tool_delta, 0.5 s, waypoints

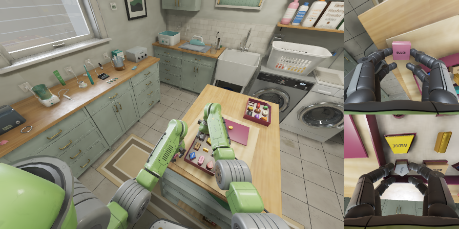R 206 693 506, -3 99 12, -53 9 -84, 30, tips 19 -23 147, 18 23 147, -18 23 147, -18 -23 147. L 29 701 363, 0 100 0, 80 0 60, 34, tips 18 24 146, 18 -26 147, -18 -18 145, -18 19 145. Base. Head 15 45. Camera 746, 1 70 71, 100 -1 0

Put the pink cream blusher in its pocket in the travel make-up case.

R517521445495504498500t500500500i500500500m500500500r500500500 L550514457500500513486t500495499i500507499m500500500r500500500 B500500500
